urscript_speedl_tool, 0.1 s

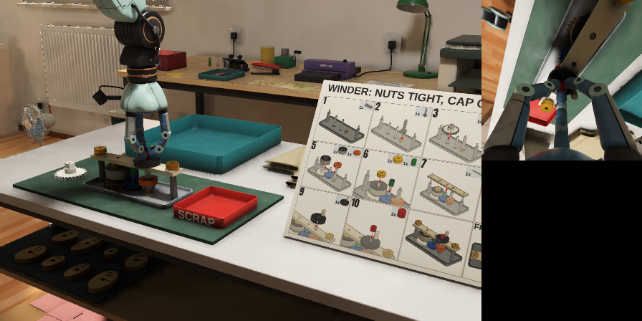R -200 355 1146, -1 100 0, 55 1 84, 9, tips 0 -11 146, 13 7 146, -10 5 146. Base. Camera 460, 0 31 95, 100 1 0

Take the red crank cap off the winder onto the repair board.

speedl(in_tool([0.000, 0.000, -0.016, 0.00, 0.00, 0.00]), a=5)
rq_move(239)
set_thumb([0.000, 0.000, 0.000])
set_index([0.000, 0.000, 0.000])
set_middle([0.000, 0.000, 0.000])
set_base([0.000, 0.000, 0.00])
